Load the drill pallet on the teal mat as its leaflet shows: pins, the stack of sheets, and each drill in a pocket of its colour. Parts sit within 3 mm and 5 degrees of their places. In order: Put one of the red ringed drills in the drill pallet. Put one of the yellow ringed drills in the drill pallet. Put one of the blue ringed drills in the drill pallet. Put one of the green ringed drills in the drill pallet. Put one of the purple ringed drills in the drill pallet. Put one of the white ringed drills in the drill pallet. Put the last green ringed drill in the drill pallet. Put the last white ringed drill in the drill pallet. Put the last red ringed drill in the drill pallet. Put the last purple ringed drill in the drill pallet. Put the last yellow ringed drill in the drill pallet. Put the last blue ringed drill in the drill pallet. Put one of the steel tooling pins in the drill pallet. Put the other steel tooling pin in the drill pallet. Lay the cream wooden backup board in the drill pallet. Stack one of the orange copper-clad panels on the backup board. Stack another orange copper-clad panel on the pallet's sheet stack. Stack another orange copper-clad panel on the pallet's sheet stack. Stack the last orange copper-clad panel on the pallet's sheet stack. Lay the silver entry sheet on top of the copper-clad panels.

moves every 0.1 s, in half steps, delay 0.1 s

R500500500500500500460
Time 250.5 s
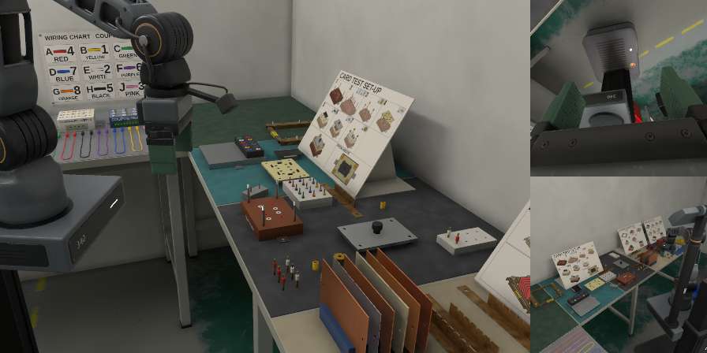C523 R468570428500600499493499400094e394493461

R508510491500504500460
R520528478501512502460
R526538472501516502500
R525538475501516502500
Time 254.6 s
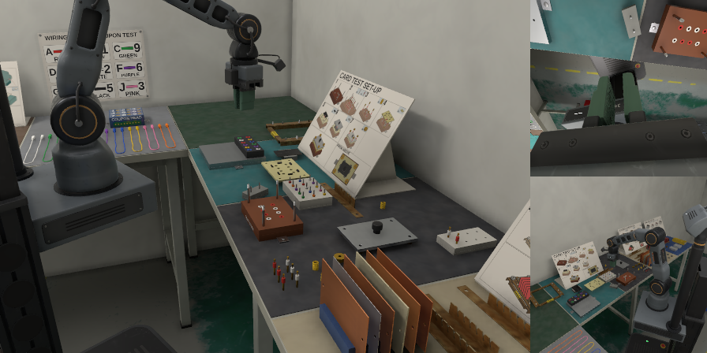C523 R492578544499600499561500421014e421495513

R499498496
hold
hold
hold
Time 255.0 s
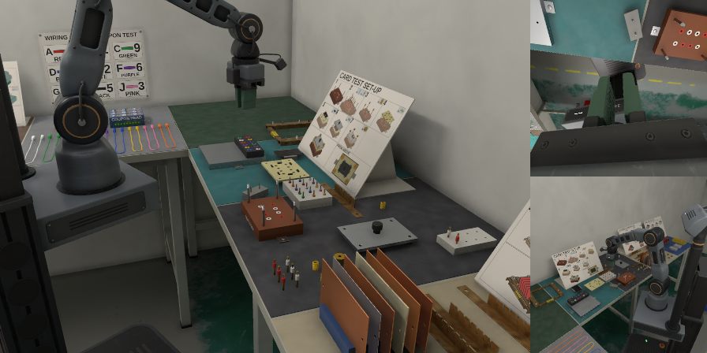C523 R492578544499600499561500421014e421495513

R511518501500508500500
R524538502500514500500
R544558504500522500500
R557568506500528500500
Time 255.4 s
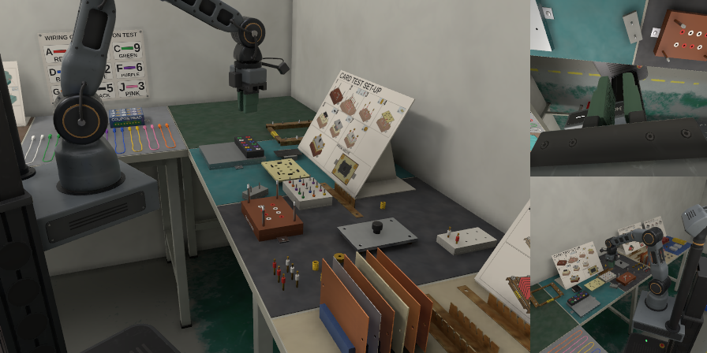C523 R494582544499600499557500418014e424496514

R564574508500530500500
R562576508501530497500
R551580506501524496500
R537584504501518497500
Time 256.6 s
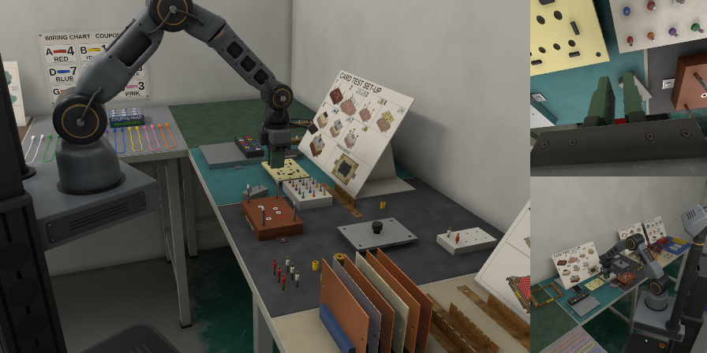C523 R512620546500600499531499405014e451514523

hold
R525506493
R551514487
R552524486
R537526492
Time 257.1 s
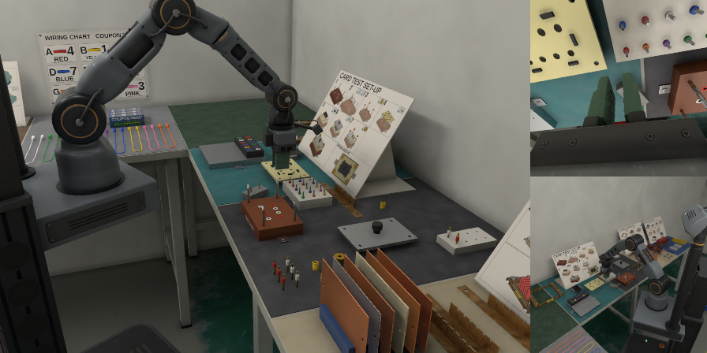C523 R516621545500600499531499405014e455517523

R518518496
hold
hold
hold
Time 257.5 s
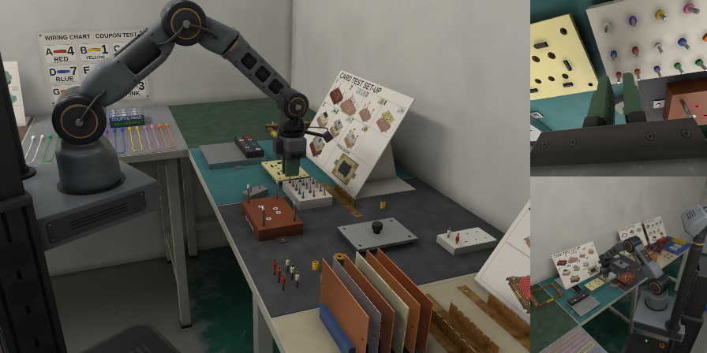C523 R522625543500600499531499405014e459522523

R500510500
R500522500
R500526500
R500522500
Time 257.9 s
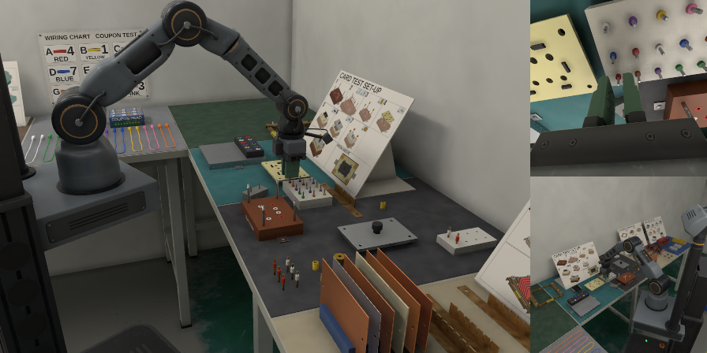C523 R521628543500600499531499405014e460524524

R500512500
hold
hold
R500500500502500499486
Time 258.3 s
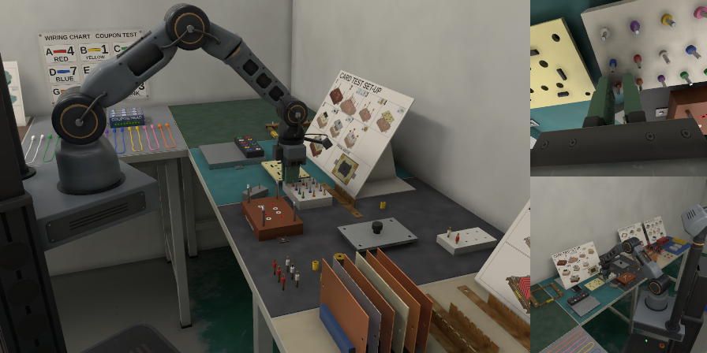C523 R521630543500600499531499405014e460524524

hold
R500500500500500500500
hold
hold
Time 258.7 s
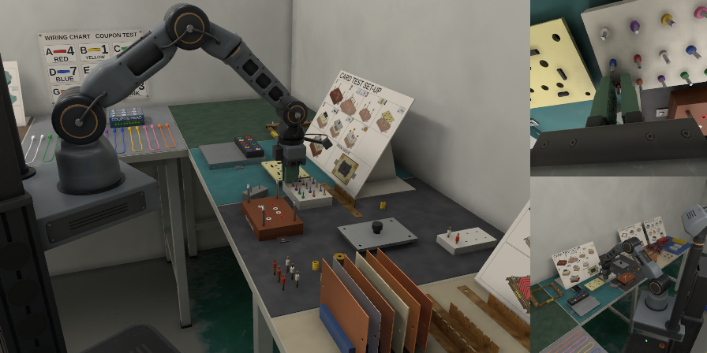C523 R521630543500600500531500405002e460524524

hold
R500486500
R500462500
R495440510
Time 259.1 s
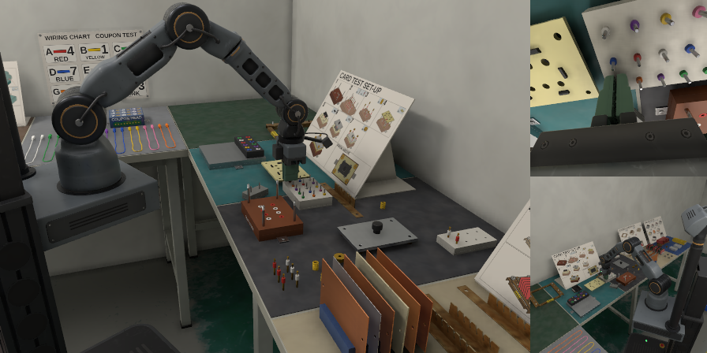C523 R522628543500600500531500405001e460524524

R486430528
R474444553
R461470579
R454494594
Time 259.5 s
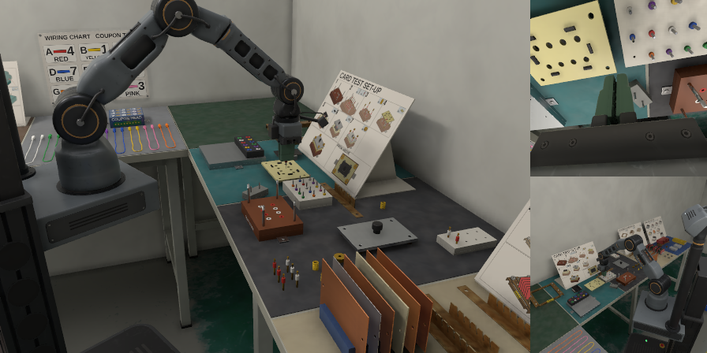C523 R517616553501600500531500405001e453517527

R453502598
R454502600
R453500598
R453500598
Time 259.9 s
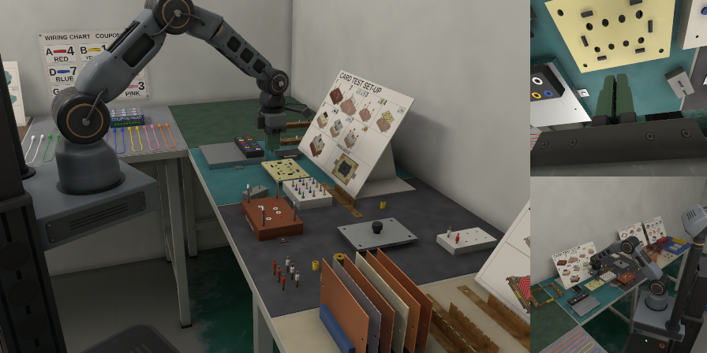C523 R508616572501600500531499405001e449517534

R451498599
R453500596501498502500
R453500598
R453500598
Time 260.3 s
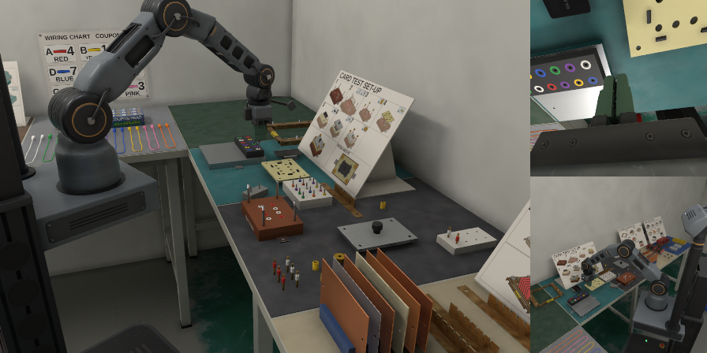C523 R498616592500600500532500405001e445520543

R451500599
R453500598
R455500596
R453500596
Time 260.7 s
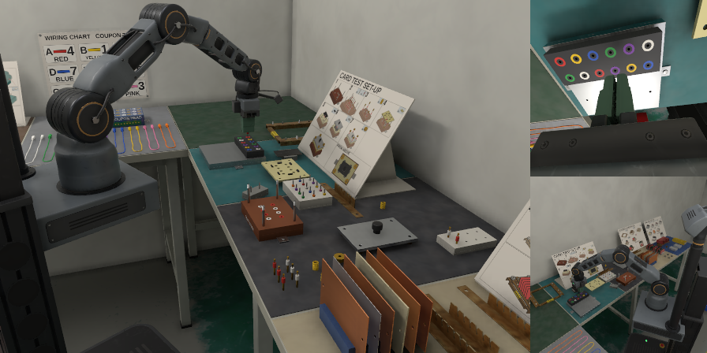C523 R487616615500600500532500405001e440528556

R454500594
R462504581
R473512558
R485514530
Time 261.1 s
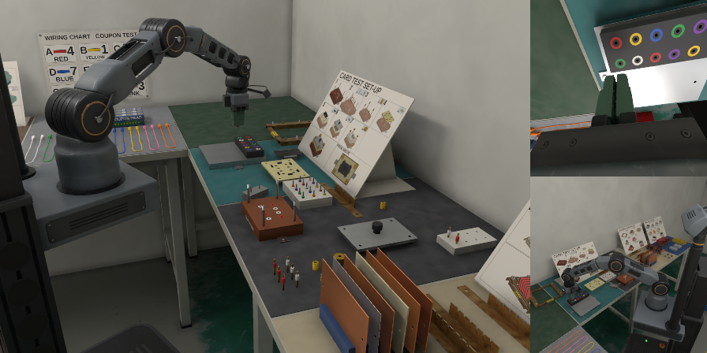C523 R480616631500600500532500405001e438535563

R494508513
hold
hold
hold
hold
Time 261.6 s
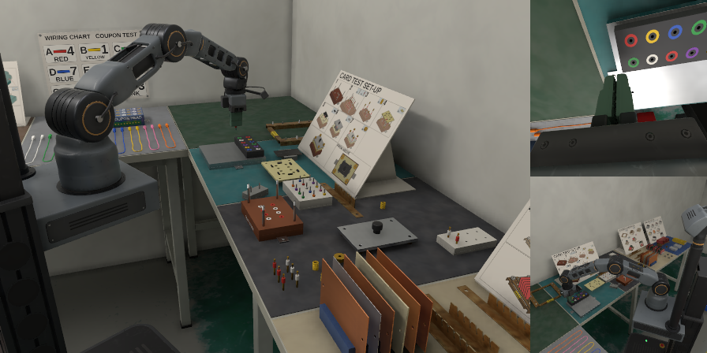C523 R478618633500600500532500405001e437539565

hold
R502500499
hold
R502500499
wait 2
R521504495
R543508490
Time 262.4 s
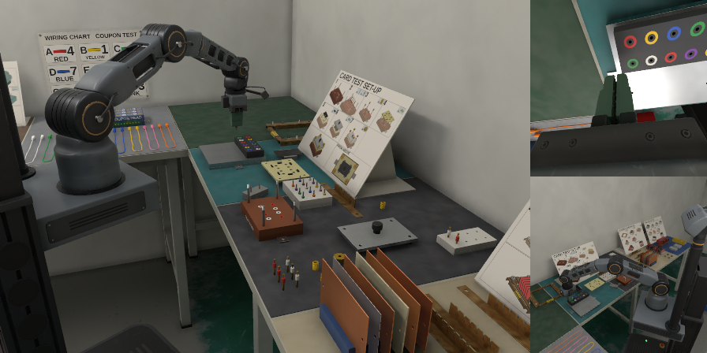C523 R480618633500600500532500405001e438539565

R553510488
R544508491
R523504494
hold
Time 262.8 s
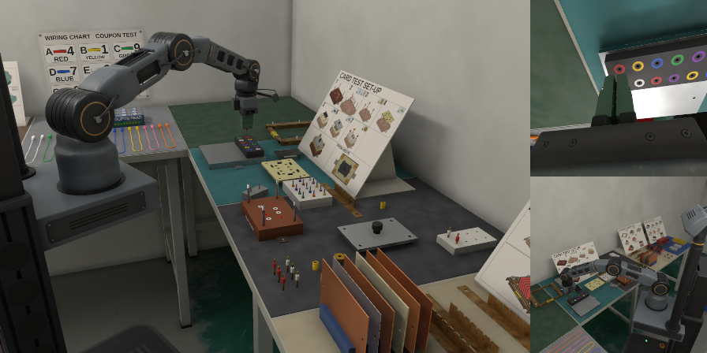C523 R489620631500600500532500405001e442545565

hold
hold
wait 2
R500502500
R501506502
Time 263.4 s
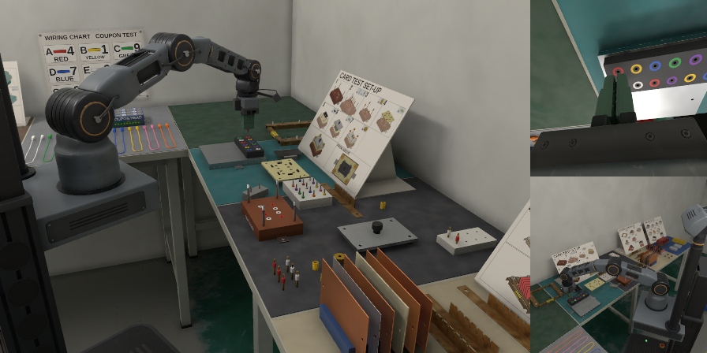C523 R489620631500600500532500405001e442544565

R501508502
R498510501
R500510500
R500512500
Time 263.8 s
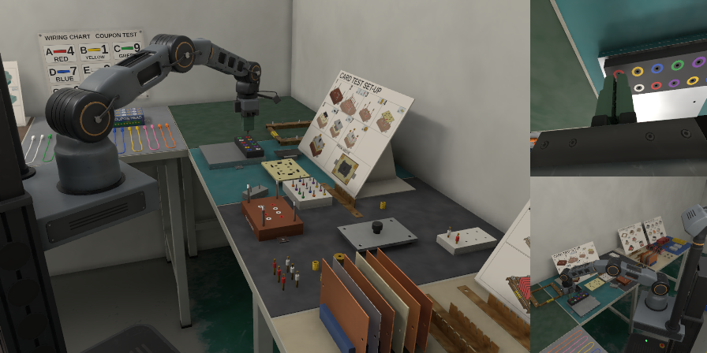C523 R488622631500600500532500405001e442545565

R500512500
R500512500
R500512500
R500512500
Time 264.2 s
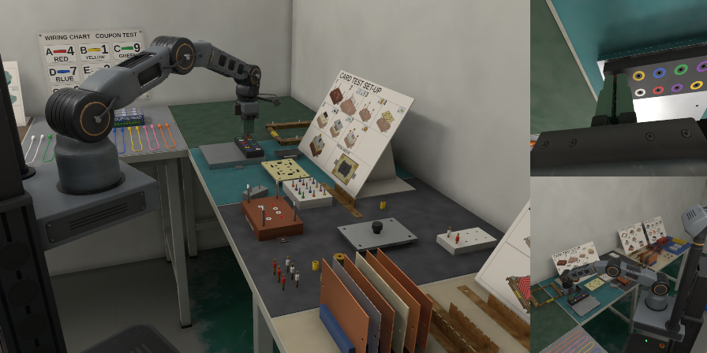C523 R489625631500600500532500405001e443547566

R500512500
R500510500
hold
hold
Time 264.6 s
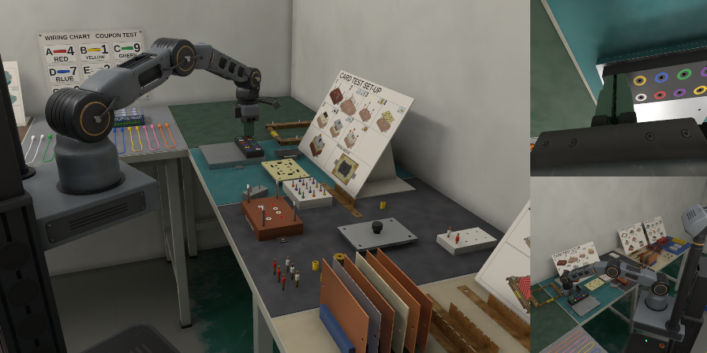C523 R488626631500600500532500405001e443548566

R500502500500498500512
hold
R500502500500500500500
hold
hold
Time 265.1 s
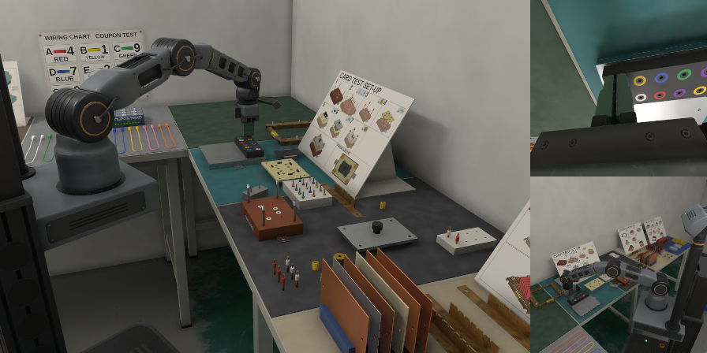C523 R488626631500600500532500405010e443548566

hold
R500494500
R500468500
R502440495
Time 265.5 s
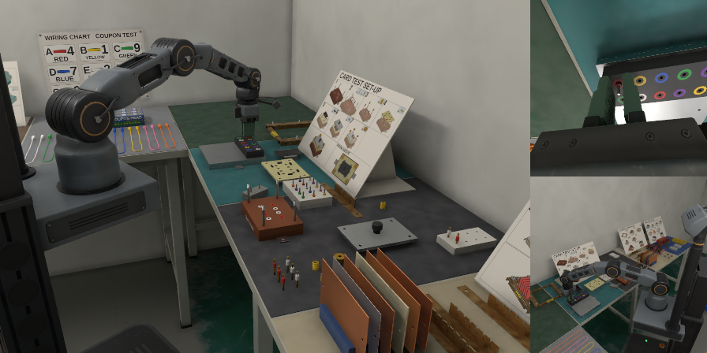C523 R488626631500600500532500405013e443548566

R512416479498500501500
R521416457497498503500
R537444428495498504500
R548480405494498506500
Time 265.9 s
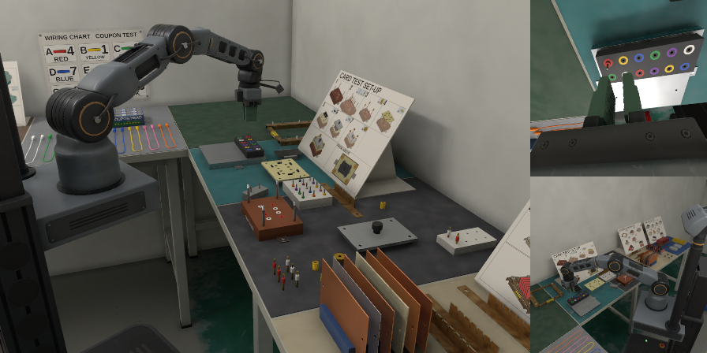C523 R493609623499600498533499406013e443536560

R556500397494500506500
R554500397496500506500
R555500395496500506500
R556500397
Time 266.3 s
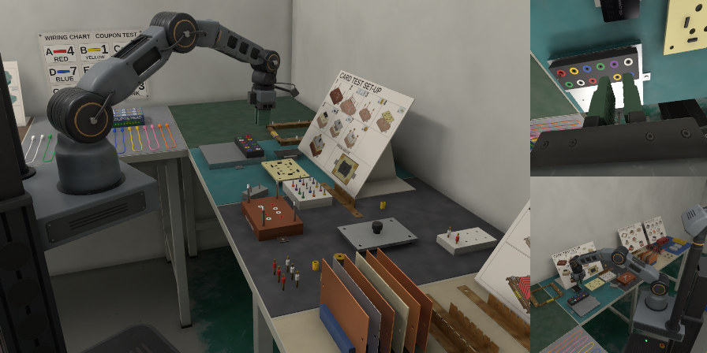C523 R504609601494600495533497406013e449529550

R556500397499500503500
R554500397501500502500
R554500399
R556500398502502499500
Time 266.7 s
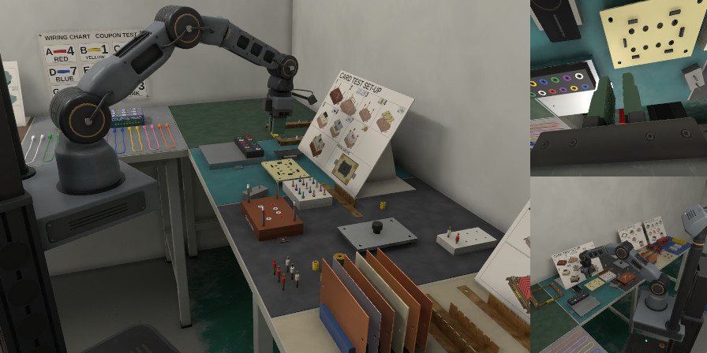C523 R515609580493600495533498406013e454526540

R558500398503502497500
R554500399503502497500
R554500399502502495500
R556500398502502495500
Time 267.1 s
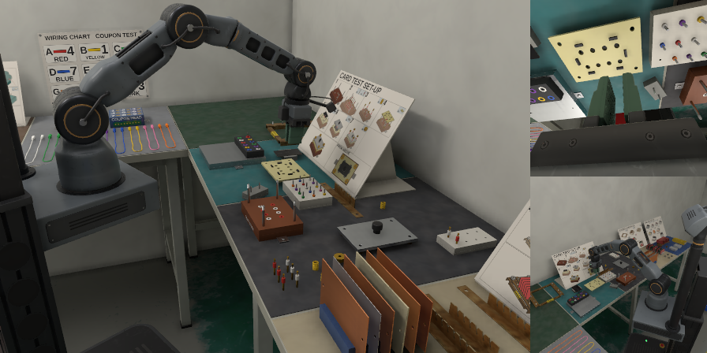C523 R526609561494600498532500405013e457525532

R558500398502502493500
R554510403502500493500
R541544427502500493500
R529574450
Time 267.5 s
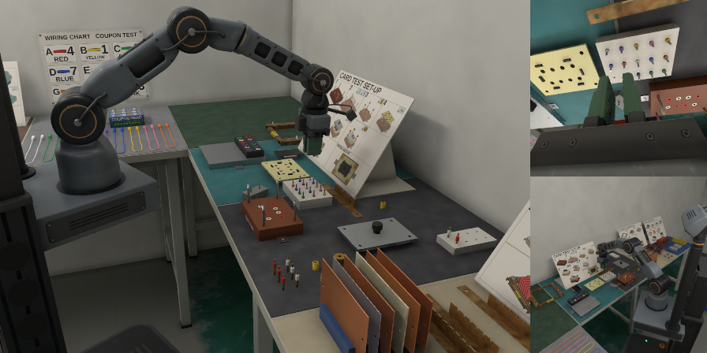C523 R538612539499600500532500405013e463527520

R515578476
R506558492499500498500
R500528500
R498510501
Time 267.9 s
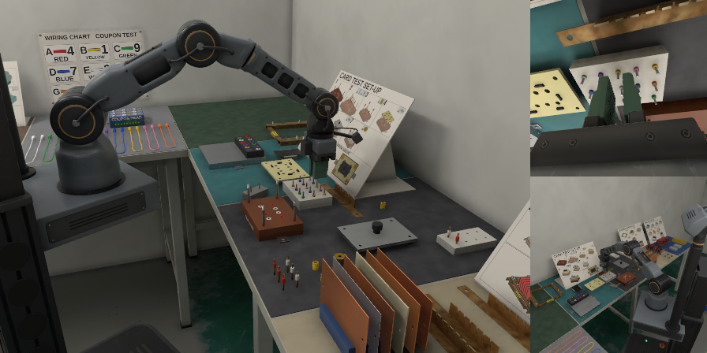C523 R540624536500600500531500405013e467533519

hold
hold
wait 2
R501510502
R500522500
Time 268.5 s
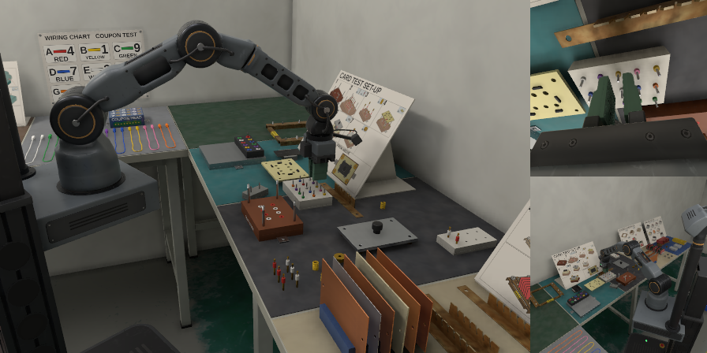C523 R540625536500600500531500405013e467533520

R500528500
R500524500
R500514500
R500506500
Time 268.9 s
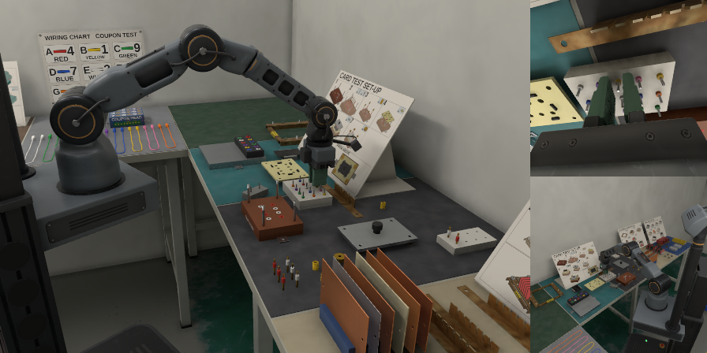C523 R540630536500600500531500405013e469536520

hold
R500500500500500500486
hold
hold
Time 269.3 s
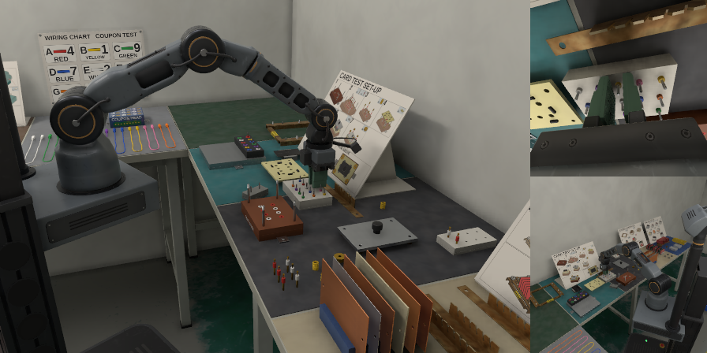C523 R540630536500600500531500405009e469536520

hold
hold
hold
R500484500
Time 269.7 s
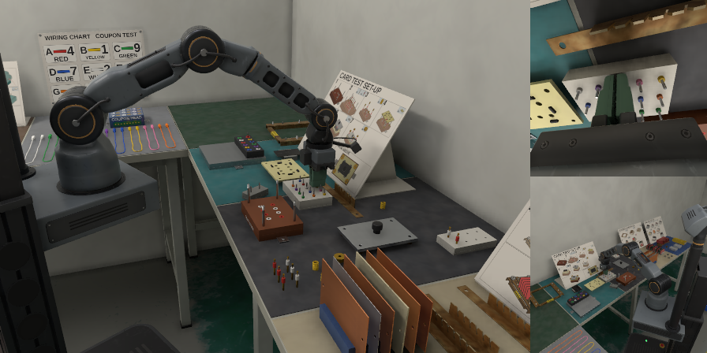C523 R540630536500600500531500405001e469536520

R500458500
R495436510
R484428529
R468442555
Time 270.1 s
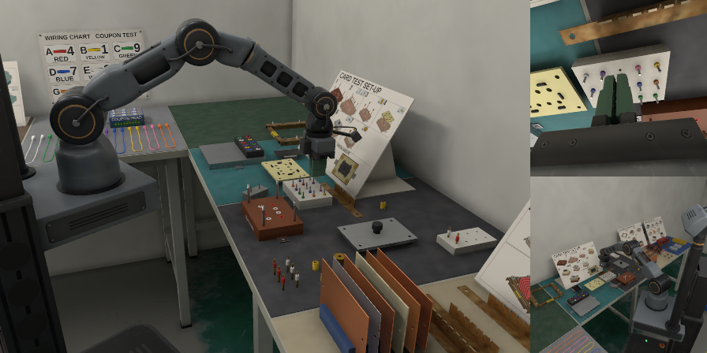C523 R539619539501600500531500405001e465530520

R456470581
R448494596
R446502601
R443500600
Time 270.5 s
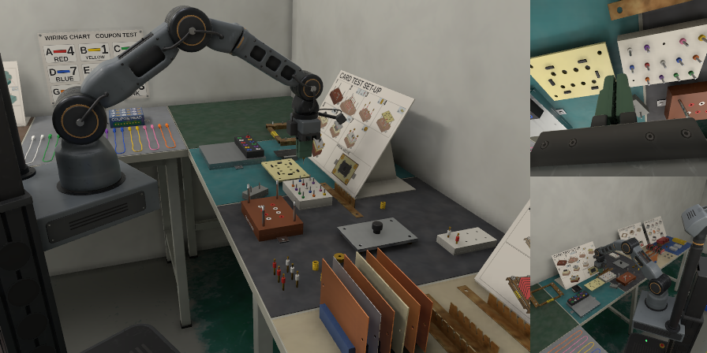C523 R528615557500600499531499405001e459525529

R443498600
R445500599
R446500601
R446500601
